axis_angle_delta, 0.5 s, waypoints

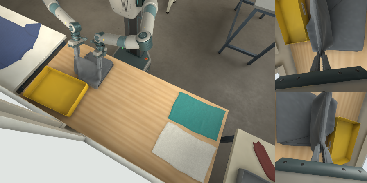R 667 -139 954, 46 3 -89, 88 5 46, 10. L 653 83 956, 46 3 -89, -89 -5 -46, 9. Base. Camera 1073 670 1986, -34 -17 -92, -49 87 1

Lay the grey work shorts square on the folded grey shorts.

right position: -11.5 -0.6 -8.5; rotation: 0.05 -1.00 0.00 14.4; gripper: 0.5
left position: -11.4 -0.6 -8.5; rotation: 0.09 -1.00 0.00 14.7; gripper: 0.5
base: 0.0 0.0 0.0
